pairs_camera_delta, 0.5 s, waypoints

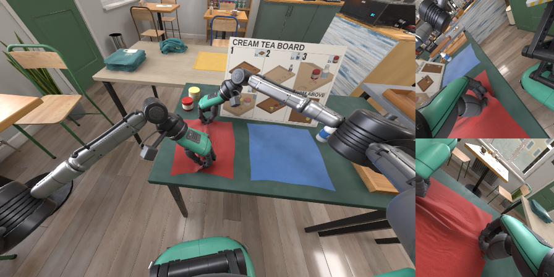R -3 -73 587, -5 64 77, -99 -13 5, 0, tips 18 43 122, 23 55 125, 5 47 124, -10 43 56, -22 42 51. L -31 80 460, -5 63 78, -99 -13 4, 0, tips 16 -56 119, 23 -68 124, 6 -67 124, -10 -40 61, -21 -40 55. Base. Camera 421, 3 -64 -77

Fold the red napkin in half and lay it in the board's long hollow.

R: position x=+2 y=-6 z=-8 rotation rx=+0.0 ry=+0.0 rz=-0.9 thumb thumb_x=-1 thumb_y=+9 thumb_z=-4 index index_x=-1 index_y=-7 index_z=-3 middle middle_x=+0 middle_y=-6 middle_z=-3 ring ring_x=+0 ring_y=+0 ring_z=+0 little little_x=+0 little_y=+0 little_z=+0 | L: position x=+1 y=-8 z=-10 rotation rx=-0.5 ry=-0.3 rz=-0.4 thumb thumb_x=+1 thumb_y=-4 thumb_z=-2 index index_x=+0 index_y=+4 index_z=-1 middle middle_x=+0 middle_y=+3 middle_z=-1 ring ring_x=+0 ring_y=-1 ring_z=-4 little little_x=+0 little_y=-1 little_z=-3 | base forward=+0 left=+0 turn_left=+0.0
